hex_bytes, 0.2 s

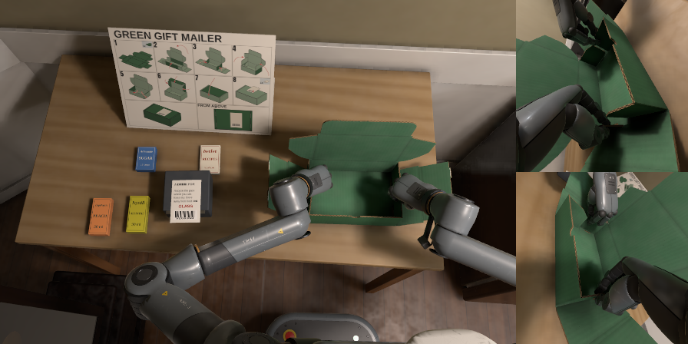R 353 1153 351, 14 98 16, -71 -1 71, 0, tips 16 42 122, 24 53 123, 6 45 64, -14 43 56. L 119 1166 400, -18 91 38, -94 -4 -35, 0, tips 15 -35 122, 23 -46 123, 6 -45 63, -14 -42 56. Base. Camera 1213, -1 94 35, 100 2 0

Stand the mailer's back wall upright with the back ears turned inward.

800800800800800800FFF800800800800800800800800800800800800800800800800800800FFF800800800800800800800800800800800800800800800
